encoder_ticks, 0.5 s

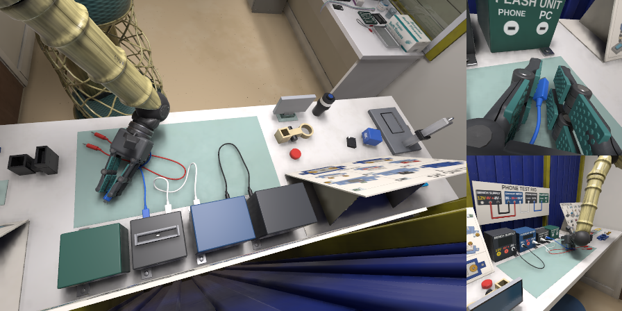R joints 122 16 17 114 -112 -85 -18, 713 -383 832, 31 -87 -38, -94 -34 0, 18. Torso joints 569. Base. Camera 980 -389 1426, -17 45 -88, 73 65 20
3433,2231,2243,3349,774,1075,1849,18,569,0,0,2048

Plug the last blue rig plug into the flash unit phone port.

3437,2240,2245,3349,783,1083,1845,31,569,0,0,2048
